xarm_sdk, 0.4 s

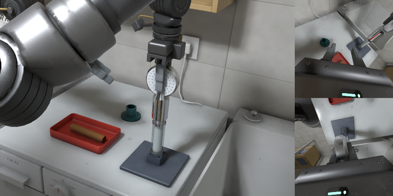R 487 -385 249, 0 0 -100, 99 -13 0, 24. L 553 -211 216, 39 -66 -64, -86 -51 0, 50. Base. Camera -278 -549 608, 86 22 -46, 28 -96 6
right.set_servo_cartesian([487.5, -385.2, 248.9, -180.0, 0.1, 82.7])
right.set_gripper_position(183)
left.set_servo_cartesian([553.4, -210.9, 215.9, 179.9, -50.0, -59.4])
left.set_gripper_position(384)
base.move(0.0, 0.0, 0.0)

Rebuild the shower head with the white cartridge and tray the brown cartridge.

right.set_servo_cartesian([487.5, -385.4, 239.8, -180.0, 0.1, 82.7])
right.set_gripper_position(111)
left.set_servo_cartesian([553.5, -211.0, 216.0, 179.9, -50.0, -59.4])
base.move(-0.1, 0.0, 0.0)
